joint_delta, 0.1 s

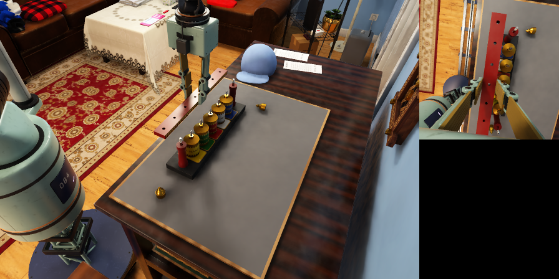R joints -17 21 125 1 34 136, 578 175 176, -1 1 -100, 87 -49 -1, 39. Torso joints 186. Camera 622 -562 707, 0 70 -71, 100 0 0

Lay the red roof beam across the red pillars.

R524502460491536485491
